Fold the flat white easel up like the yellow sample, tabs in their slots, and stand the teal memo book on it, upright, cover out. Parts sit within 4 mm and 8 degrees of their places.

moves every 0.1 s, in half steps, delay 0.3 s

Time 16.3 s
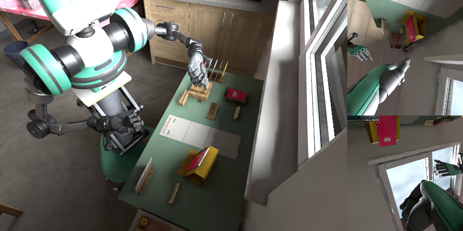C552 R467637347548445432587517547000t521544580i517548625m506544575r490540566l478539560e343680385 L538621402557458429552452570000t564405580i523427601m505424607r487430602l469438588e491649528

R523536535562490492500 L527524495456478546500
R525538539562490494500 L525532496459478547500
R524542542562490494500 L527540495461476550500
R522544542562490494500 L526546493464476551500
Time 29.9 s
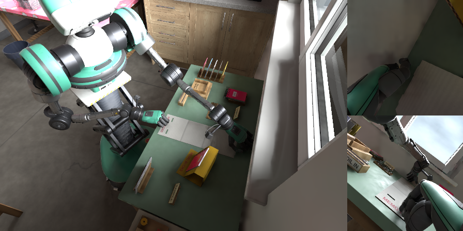C552 R487705402555583493582444488000t521544580i518542622m506544575r490540566l478539560e356686400 L576709375525595517425509565000t555409568i523427601m505424607r487430602l469438588e495662450

L481512512513498491500e497512515
L486506507507500496500e504504516
L488504504
L490504503
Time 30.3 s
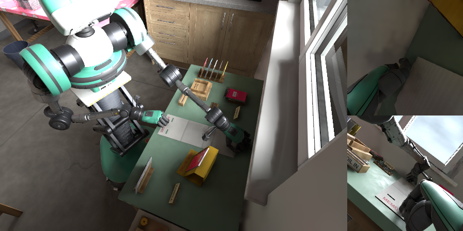C552 R487705402555583493582444488000t521544580i518542622m506544575r490540566l478539560e356686400 L574711378531592524424509565000t555409568i523427601m505424607r487430602l469438588e494665452

L492502502
Ri500496498 L494498501
L497494499
Ri500497498 L497488499498500501500
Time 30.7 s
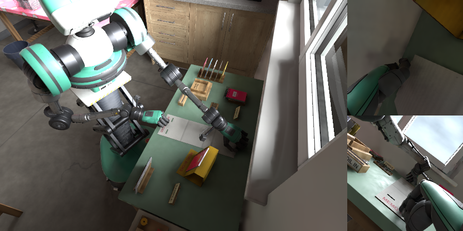C552 R487705402555583493582444488000t521544580i519541622m506544575r490540566l478539560e356686400 L572710379531592525424508565000t555409568i523423602m505424607r487430602l469438588e494665454

L497482499496500502500
L496478500
L494474501
L492472502
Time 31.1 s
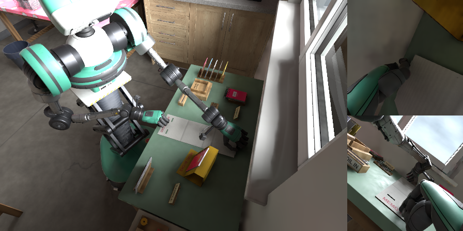C552 R487705402555583493582444488000t521544580i518542622m506544575r490540566l478539560e356686400 L572708379530592524424509564000t555409568i523423603m505424607r487430602l469438588e494665454

L488468504
Ri500496498 L484464504
L480464506
Ri501495498 L477468508
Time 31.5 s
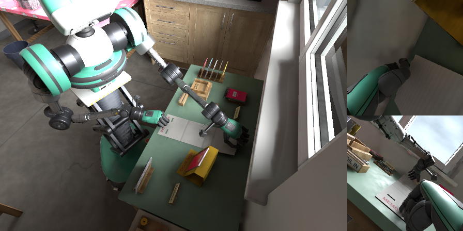C552 R487705402555583493582444488000t521544580i518542622m506544575r490540566l478539560e356686400 L571701379530592524424509564000t555409568i523422603m505424607r487430602l469438588e495665456

L479476507
L482484505
L488494504
L494502501
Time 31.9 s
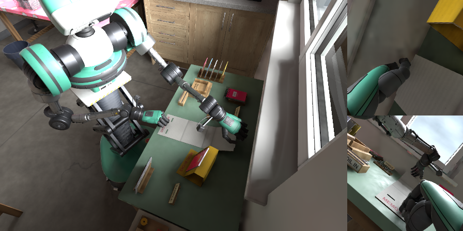C552 R487705402555583493582444488000t521544580i519541622m506544575r490540566l478539560e356686400 L567693380531592523424509564000t555409568i523421603m505424607r487430602l469438588e495666458

hold
Ri500496498
hold
hold
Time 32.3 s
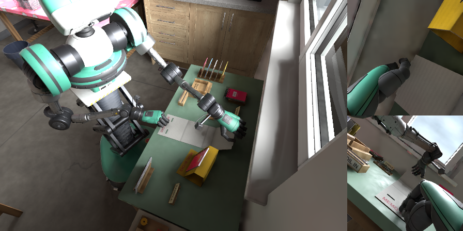C552 R487705402555583493582444488000t521544580i519541622m506544575r490540566l478539560e356686400 L566692381531592523424509564000t555409568i523422602m505424607r487430602l469438588e494667458

Ri500497498 L488496504
L479484507
L470478511
L462476513
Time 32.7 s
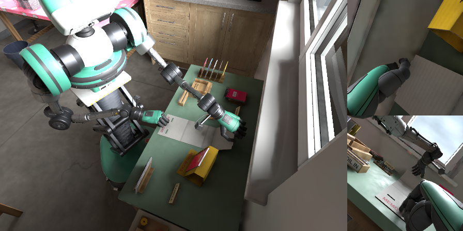C552 R487705402555583493582444488000t521544580i518541622m506544575r490540566l478539560e356686400 L565691381531592523424509564000t555409568i523422602m505424607r487430602l469438588e494667458

L453478518
L448482521504502503500
Ri501495498 L443488521
L443496521
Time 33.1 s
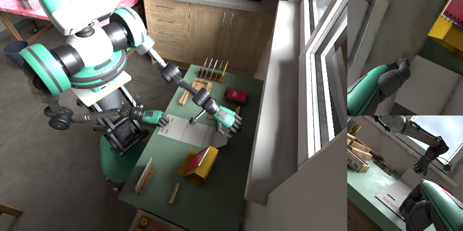C552 R487705402555583493582444488000t521544580i518542622m506544575r490540566l478539560e356686400 L558685384531592523424510564000t555409568i523424601m505424607r487430602l469438588e493669461

L444504523
L448510521e487516527
L456514519
L465514514
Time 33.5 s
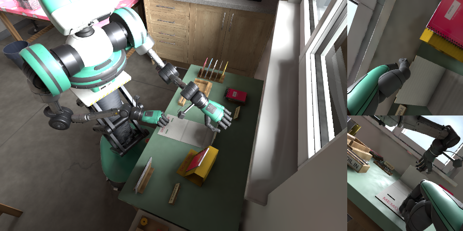C552 R487705402555583493582444488000t521544580i518542622m506544575r490540566l478539560e356686400 L545681388531592523424509565000t555409568i523427600m505424607r487430602l469438588e489673466

L478512509
L493510504
L512504496
L528498490
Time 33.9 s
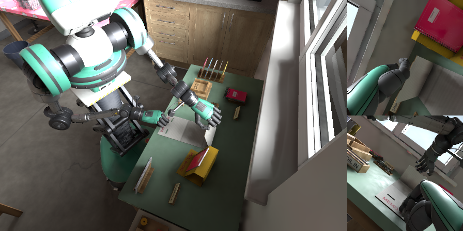C552 R487705402555583493582444488000t521544580i519542622m506544575r490540566l478539560e356686400 L537683391531592523424509565000t555409568i523428600m505424607r487430602l469438588e487676470

L545496483
L557500479
L560506477
Ri500496498 L560512480500500500500
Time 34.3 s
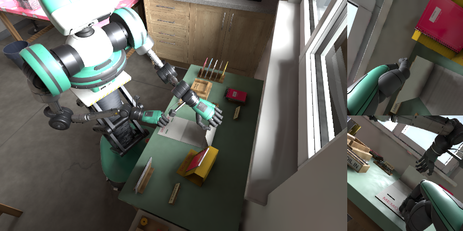C552 R487705402555583492582444488000t521544580i519542622m506544575r490540566l478539560e356686400 L542682389531592524424509565000t555409568i523429599m505424607r487430602l469438588e489674468

L551506485496502500500
L541496492488504502500
L538478507470504507500
L534468521453504514500
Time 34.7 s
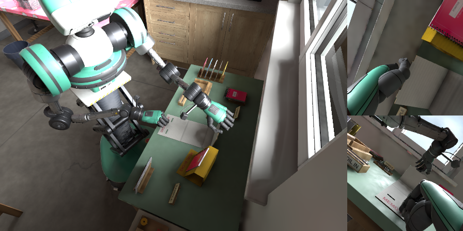C552 R487705402555583493582444488000t521544580i518541622m506544575r490540566l478539560e356686400 L553682385530593522424509565000t555409568i523427600m505424607r487430602l469438588e492670463

Ri500497498 L528472528446504517500
L523482526448502516500
L517492520457500516500
L512498514466498513500
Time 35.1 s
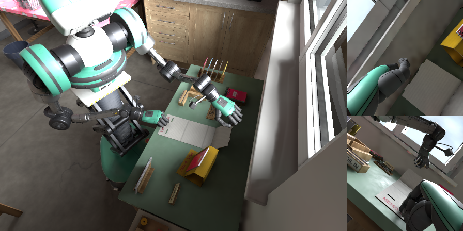C552 R487705402555583493582444488000t521544580i518541622m506544575r490540566l478539560e356686400 L559678387524597497425520563000t555409568i523427601m505424607r487430602l469438588e492671468

Ri500496498 L506502506481498508500
Ri500495498 L503502501
Ri501495498
hold
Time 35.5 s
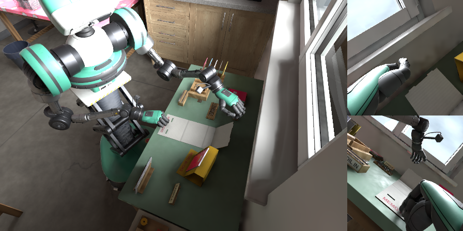C552 R487705402555583493582444488000t521544580i518542622m506544575r490540566l478539560e356686400 L562676390514594468422531555000t555409568i523427601m505424607r487430602l469438588e487676476

Ri501495497
Lt509505506i500497508m500499502r500501500
Lt521525523i500488519m500493507r501507496l500503499
Lt514553543i500473522m501485513r502521485l503512494
Ri501494497 Lt482576550i501472514m501477514r503527472l506520482
Lt443579535i501484505m501479510r503521471l508519476
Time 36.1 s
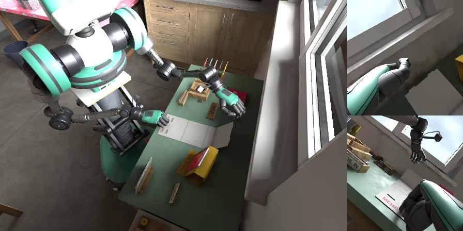C552 R487705402555583493582444488000t521544580i518542622m506544575r490540566l478539560e356686400 L562676390514594468422531555000t559411571i523425606m505424609r487430602l469438588e487676476

Ri501493497 Lt444554514m501487504r502509482l507512480
Ri501492497 Lt464529499i500498499m501492501r500502493l505503489
Lt489512497r500501496l502501495
Lt497505498
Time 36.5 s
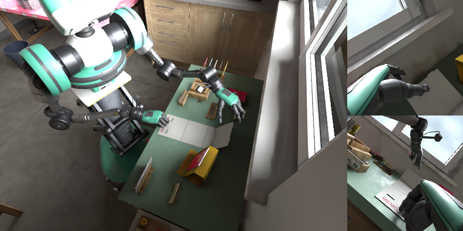C552 R487705401555583492582444488000t521544580i520542622m506544575r490540566l478539560e356686400 L562676390514594468422531555081t538494626i524396625m506399625r490458572l476459567e487676476

Ri501495497 L504502503498496505500t498491501i500507501m500507500
R499516498i501495497 L507504514491488518500t499484501i500513501m500513500r500501499
R497516499i500496498 L510504524485480528500t499483501i500516501m500513500
R496514502 L511504530483474536500t500487500i500513500m500513500
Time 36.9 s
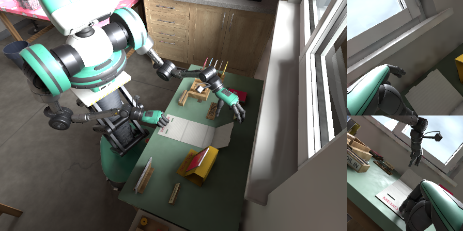C552 R486705401555583492582444488000t521543581i518541622m506544575r490540566l478539560e356686400 L562676390514594468422531555096t516512623i524394624m507394625r490459567l478461560e487676476

R496514505i499494496 L511504535482470539500t500487500i500513500m500512500
R496514500i501495497 L511506535482470539500t500486500i500513500m500512500
R496514500i500495498 L512510532482470539500t500487500i500512500m500512500
R496512500 L513512529482470539500t500490500i500512500m500512500
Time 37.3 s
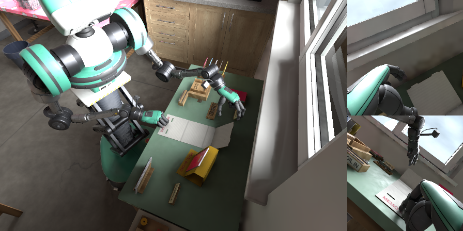C552 R486705402555583492582445488000t521543580i518543623m506544575r490540566l478539560e356686400 L563676396499591458409517538066t515493624i524413625m507410625r490460566l479461559e485677474

R496512500i501493497 L514518522482470539500t500491500i500512500m500512500
Ri500495497 L516530509482472539500t500492500i500507500m500512500e503498494
L516544496482472539500t500498500i500505500m500505500e505496502
Ri500494497 L510558477484474533500t500497500i500503500m500505500e497498490
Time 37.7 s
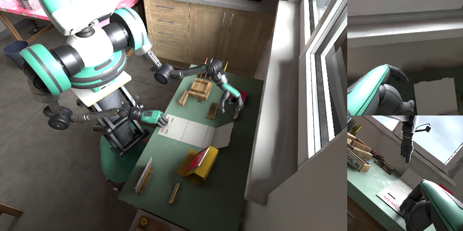C552 R485705402555583492582445488000t521544580i518545624m506544575r490540566l478539560e355686400 L565678402485581444401492515037t515478624i524428625m507426625r490460566l479461559e484678470

L500562462488480524500t500499500i500501500m500501500e494502492
Ri500493497 L482554457494490514500t501491498i499504499m500504499r500500498l500500499e490506503
L470540464498496505500t500498500i500501500m500501500r500500499l500499500e491508514
Ri501492497 L468528469t500494499i500503499m500503499e491508516
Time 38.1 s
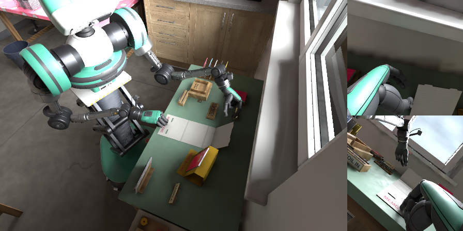C552 R485705402555583492582445488000t521544580i517546624m506544575r490540566l478539560e355685400 L567688399478568430406467498024t515473624i524435625m507434625r490460566l479461559e483677469

Ri501491496 L475518479500500500500t499503501i501499501m500499501r500500501l500500501e491506509
Ri502490496 L488508490
Lt500503501
hold
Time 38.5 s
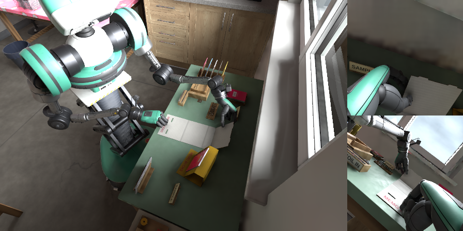C552 R485705402555583492582445488000t521544580i517546624m506544575r490540566l478539560e355686400 L561696391477566428407463495016t515468624i524437625m506437625r490460565l478460559e481679472

Ri500493496 L502500499
Ri500493496 Lt500495500i500506500m500505500
Ri500494497 Lt500494500i500507500m500506500
Lt500494500i499507500m500506500
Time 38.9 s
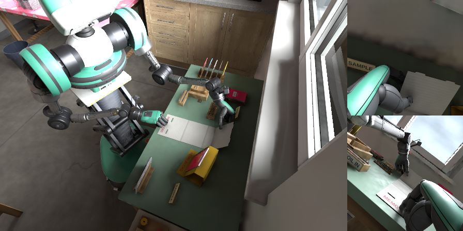C552 R485705402555583492582445488000t521544580i519545624m506544575r490540566l478539560e355685400 L560697391477566428407463495020t515471625i524436626m507436626r490460566l478461560e481679472

Lt500495500i499507500m500506500
Ri501492496 Lt500495500i500507500m500506500
Li500504499m500506499
Ri502491496 Lt500495498i499505498m500502499
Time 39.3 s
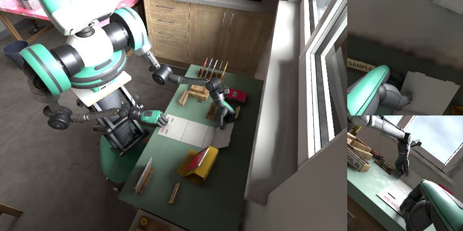C552 R485705402555583492582445488000t521544580i518545623m506544575r490540566l478539560e355685400 L561697391477566428407463495008t515465625i524443626m507441626r490460566l478461560e481679472

Ri501492496 L499502498t502484494i497510496m499504497r500500498l501500498
Ri501491496 Lt503473489i497511495m499507495r500500497
R498512501i502490495 Lt505467486i498511495m499509495l501500497
L497500499496502497500t505468487i498509496r500500497
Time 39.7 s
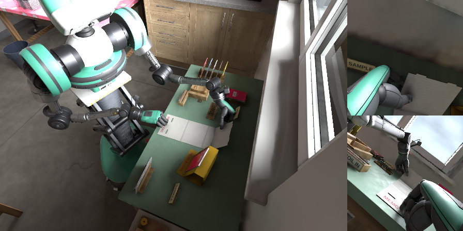C552 R485705402555583492582445488000t521544580i518545623m506544575r490540566l478539560e355685400 L561696391477566428407463496005t514468626i524447626m506447625r490460566l478461560e481679472

L493490499487512493500t505470488i498508496m500505498r500500497l501500497
Ri502490496 L488478502479520486500i498506497r500500497
L481464508472528481500
Ri502490495 L475454513469534476500t506470487i499505497m499506496r500500497l500500498
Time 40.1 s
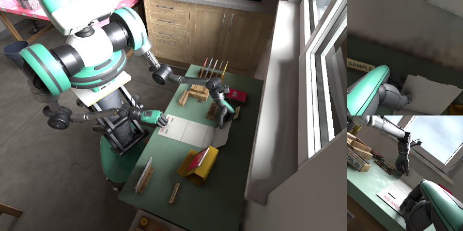C552 R485705402555583492582444488000t521544580i518546623m506544575r490540566l478539560e355685400 L559696391475564427407463499000t513466625i523452625m506451622r490460563l479461557e481679473

Ri502490495 L470454516470536473500
Ri502489495 L464458517472534469500
Ri502491496 L459460517475532466500t506472488i498506497m499507497r500499498l500499498
L456464519478530462500
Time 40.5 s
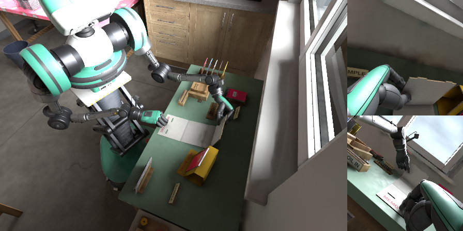C552 R485705402555583492582444488000t521544580i518545623m506544575r490540566l478539560e355685400 L554687392466553422406479527000t514464624i523452625m506450622r490460559l479461554e478681481

L452468521480528458500
L449474520481524456500t506473489i498505497r499499499l500499499
Ri502492496 L447480519481522456500
Ri502493496 L447484519485522454500e458510511
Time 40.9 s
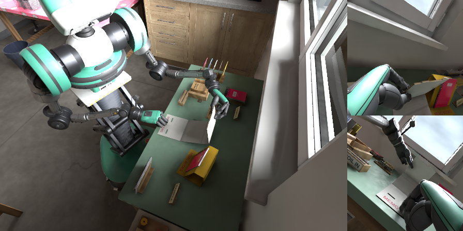C552 R485705402555583492582444488000t521544580i518543623m506544575r490540566l478539560e355685400 L545678396462550422414511550000t514464624i523452625m506450622r490460557l479460552e473683487

L447490519486522453500i499507496m500508496r500498499l500499499
Ri501496498 L447498519486520453500e464506517
Ri501498500 L449504520486518453500e470500534
Ri500499500 L451508519486518453500t502473489i498508496m498510495e475498534
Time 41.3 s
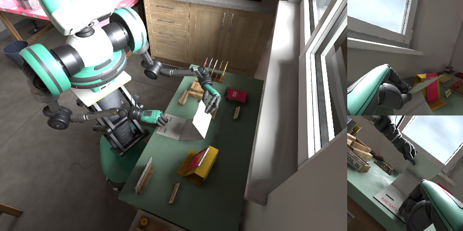C552 R485704402555583492582444488000t521544580i519537620m506544575r490540566l478539560e355685400 L534673400468553421433546558000t516463624i523450625m506450623r490459556l478459551e463685491

L452512516486518451500e478496532
Ri500501500 L456518514485520454500i497509495m498512493e480498517
Ri499501500 L462524513484524457500e494498510
Ri499501500 L469526510483528459500t501475489m498514493e516496509
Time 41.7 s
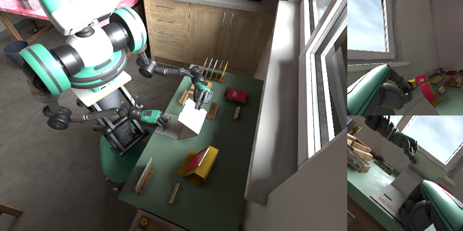C552 R485704402555583493582445488000t521543581i519536620m506544575r490540566l478539560e355685400 L524673404479553418462573556000t517463624i524449626m507447624r490457556l478458550e456685497

Ri499501500 L477524508486534460500i497512495m496514493e539496502
Ri499500500 L480522506489540463500
L486522503493542465500i497511496m496516491
Ri499499500 L488520502495544464500
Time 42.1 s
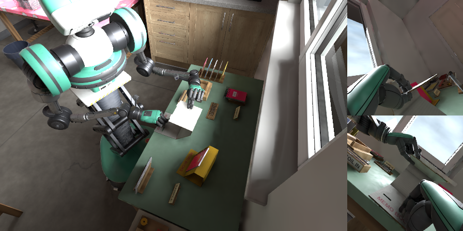C552 R485705402555583493582445488000t521544580i519540621m506544575r490540566l478539560e355686400 L517676407482546413497588547001t517462624i524447626m509445624r490457556l478458550e457685498

L488518502497544463500m500513493
L490518503500540462500
Ri499500500 L490518503502538461500
Ri498500500 L488516504504536457500
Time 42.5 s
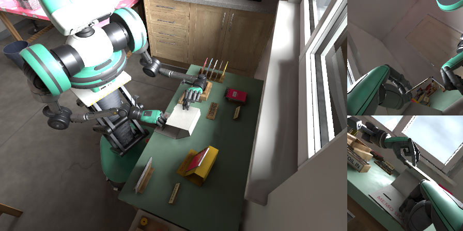C552 R485705402555583492582445488000t521544580i518541622m506544575r490540566l478539560e355686400 L513680408469545416534588534000t518463624i524447626m505447623r490457556l478458550e470683494

Ri498501500 L486516503505532454500t498474489i498508497
Ri498501500 L482518505504526452500e534476523
Ri498500499 L476520506503520453500t500474489i498506497m496514493e524478537
Ri496503500 L472522508500516457500e505488536
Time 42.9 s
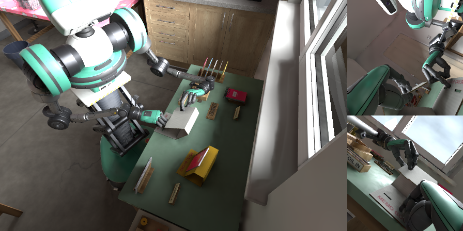C552 R485705402555583492582445488000t521544580i518543623m506544575r490540566l478539560e355686400 L510684409462554425566573519001t518464624i524449625m509447623r490457556l478458550e480679492

Ri496504500 L472522508498512462500e493498529
Ri496504500 L476520506499508469500t503474489i499504498m496515492e486500525
Ri496504500 L480518504500506475500e484500522
Ri496502500 L485514501500502482500e488500515
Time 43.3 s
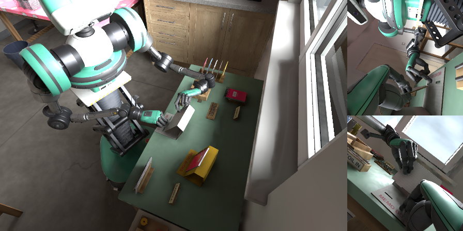C552 R485705402555583492583445488000t521543580i518544623m506544575r490540566l478539560e355686400 L505688412470565430588547506000t514463624i523450625m509447623r490457556l478458550e482676498

Ri496502500 L492508497t507474489i500502500m498514492e491502509
Ri496503500 L497502495502498499500e496502505
Lt507474489m498517490e498500501
Ri496503500
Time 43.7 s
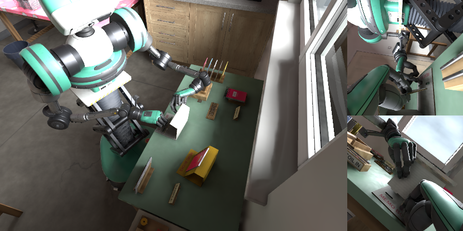C552 R485705402555583492583445488000t521543580i518545624m506544575r490540566l478539560e355685400 L502692413478568430595532501000t512463624i523452624m506446624r490457556l478458550e480676502

Ri496503500 L498502496504498503500m496518490
R501514502i496504500 L492506497505498509500t509475490m498515492
R501514502501498502500 L488506499506496511500t509475489m499516491
Ri495504501 Lm498518489
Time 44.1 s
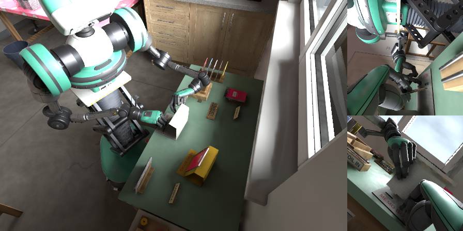C552 R485705402554583492583445488000t521543580i518545624m506544575r490540566l478539560e355685400 L501692413478568430595532501000t512463624i523451625m506446624r490457556l478458550e480676502

R503514501i495505501 L498502496
hold
hold
Ri497498499
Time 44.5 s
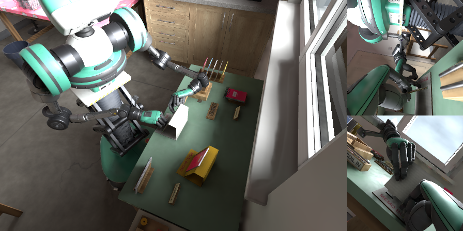C552 R485705402555583492583445489000t521544580i517547624m506544575r490540566l478539560e354685399 L499693414475569432593536502000t513462624i524450625m507446624r490457556l478458550e479676502

Ri497495498 L500502496t509475490
Ri498494498 L498504496500498500500
L498506496501498497500
hold
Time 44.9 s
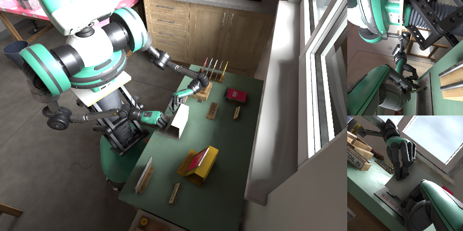C552 R485706401555583492583445489000t521544580i516554626m506544575r490540566l478539560e355685399 L499693414475569432593536502000t513462624i524450625m506447623r490457556l478458550e479676502

hold
Ri497496498
Ri498495498
Ri498496498
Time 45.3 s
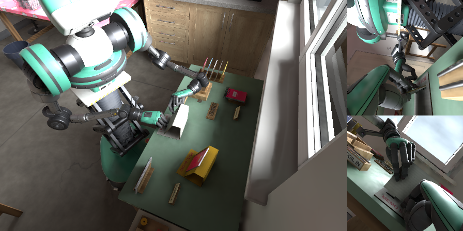C552 R485706401555583492583445489000t521544580i516553626m506544575r490540566l478539560e355685399 L499693414476569432594534502000t514462624i524450625m505447623r490457556l478458550e479676503

Ri498494498 L500500496500498500500t509470486i498507497m499518488
Ri498493498 L498498496498498496500t509469485m499519488
Ri499492497 L496498497499498494500
Ri499493497 L497498499498498492500m498519487
